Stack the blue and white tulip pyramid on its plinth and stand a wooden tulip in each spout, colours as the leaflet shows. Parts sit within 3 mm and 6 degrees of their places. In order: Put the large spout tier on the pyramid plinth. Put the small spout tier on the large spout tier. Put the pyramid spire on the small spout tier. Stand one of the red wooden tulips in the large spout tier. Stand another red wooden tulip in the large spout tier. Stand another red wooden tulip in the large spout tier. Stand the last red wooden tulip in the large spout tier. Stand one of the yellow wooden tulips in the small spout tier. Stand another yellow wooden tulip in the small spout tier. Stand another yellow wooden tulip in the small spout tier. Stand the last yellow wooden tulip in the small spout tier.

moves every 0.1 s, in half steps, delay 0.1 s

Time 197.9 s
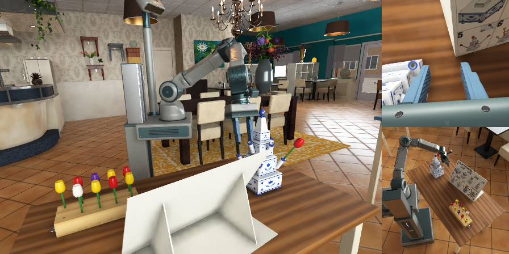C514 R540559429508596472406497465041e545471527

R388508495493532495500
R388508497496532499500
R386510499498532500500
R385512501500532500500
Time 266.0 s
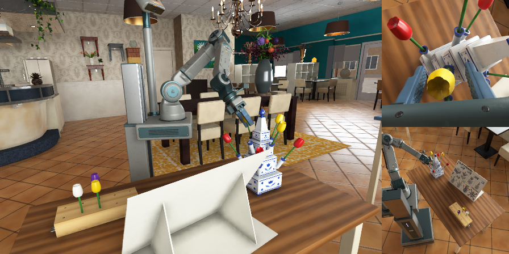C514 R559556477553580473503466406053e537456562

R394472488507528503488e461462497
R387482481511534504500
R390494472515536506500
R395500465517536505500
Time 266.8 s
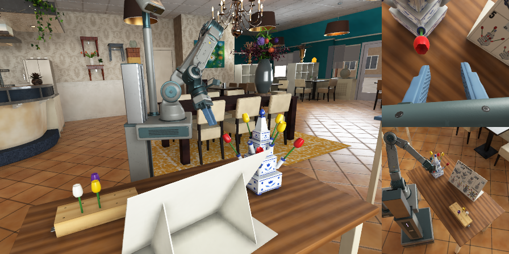C514 R517553467535588469461483409041e527446549

R419512463516536499500e502512429
R421514463514536500500e500518429
R423512462514538498500e498520429
R425512462511538496500e496522428
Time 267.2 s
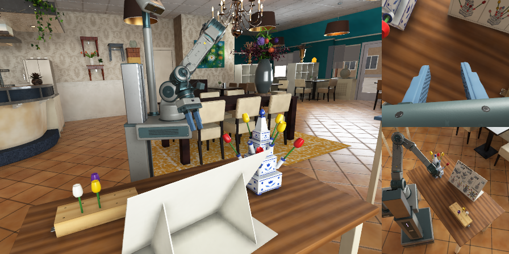C514 R500555459528592471438494421041e527449534

R424514460508538497500
R426516460506538499500
R428516459502540500500
R428514459500540500500e494530440
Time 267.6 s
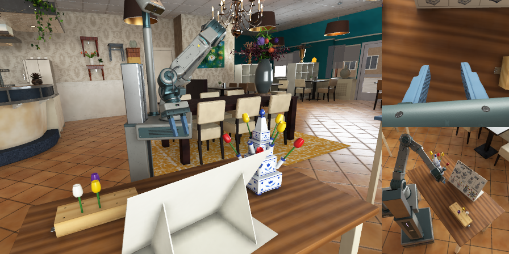C514 R485558450521593470419500442041e526453519

R426514458500538500500e494532440
R428516458500538500500e490534441
R428518458500540500500
R428518458498540500500
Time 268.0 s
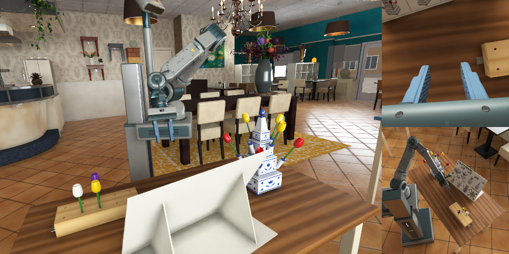C514 R469562441512593466406500467041e524460506

R426518456498540502500
R425518454500540500500
R423518454500540500500e478544443
R421520453498538500500e476548443
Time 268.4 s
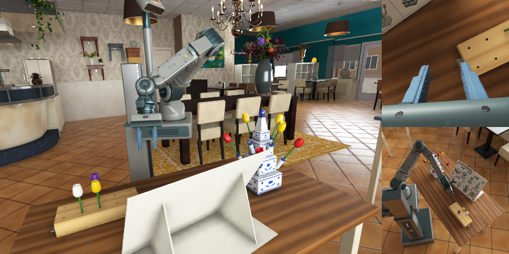C514 R454565432502593464400501496041e519467494

R421522453498538502500
R416522449500540502500
R414524448500540500500
R409528444498538500500
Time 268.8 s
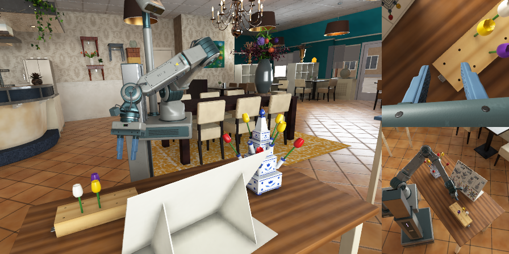C514 R436570421491593465403500525041e513477482

R411526444498536500500
R416524445500532500500e447560450
R432520457500524502500
R455516471498516502500
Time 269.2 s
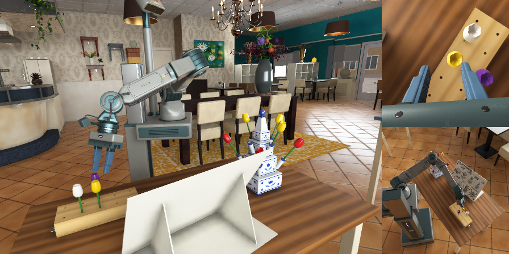C514 R418576409483593468412500548041e501489470

R477508484498508500500
R491502493
hold
hold
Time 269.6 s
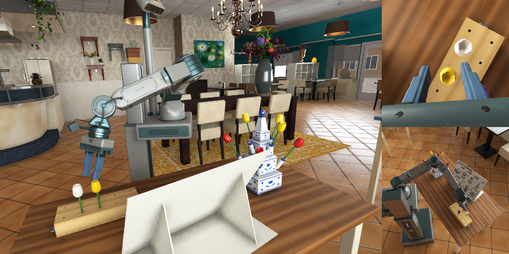C514 R414577406481593469415500553041e496494467

hold
hold
R500514502
R500530502
